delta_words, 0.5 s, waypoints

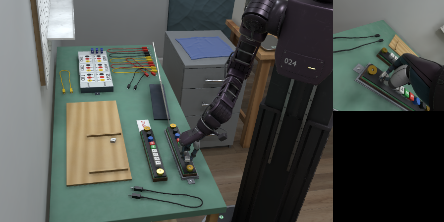R 135 841 1014, 0 100 -1, -98 0 -17, 4, tips 18 27 104, 13 51 105, 6 37 53, -9 36 47, -18 36 43. Base. Camera 896, 4 54 84, 100 -7 0

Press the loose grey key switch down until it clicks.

R left 1 down 7 away 1 tipaway 0 close 4t499531485i506470484m500500500r500499500l500500500
